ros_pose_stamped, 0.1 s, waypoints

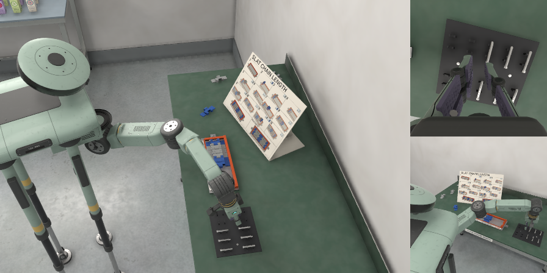R 564 -587 947, 27 -2 -96, -8 -100 0, 20. Base. Camera 70 -1339 2349, 30 61 -73, 90 -44 -1
pose: {position: {x: 0.5636, y: -0.5871, z: 0.9467}, orientation: {x: 0.990, y: -0.040, z: 0.134, w: 0.004}}
gripper: {position: 0.0201}
base: {forward: 0.0000, left: 0.0000, turn_left: 0.000}

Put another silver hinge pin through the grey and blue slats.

pose: {position: {x: 0.5593, y: -0.6021, z: 0.9250}, orientation: {x: 0.978, y: -0.153, z: 0.139, w: 0.021}}
base: {forward: -0.0003, left: 0.0003, turn_left: 0.000}
